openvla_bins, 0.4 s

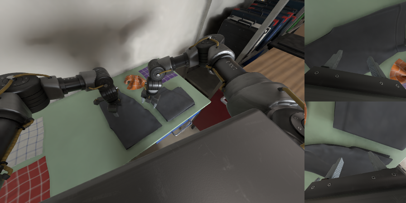R -24 16 730, -16 53 83, 90 42 -10, 76. L -229 52 705, -6 49 87, -3 -87 49, 76. Base. Head -22 56. Camera 1516, 0 -56 -83

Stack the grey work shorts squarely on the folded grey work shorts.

108 125 134 123 160 156 177 114 145 121 123 110 90 179 128 128 128 128 128
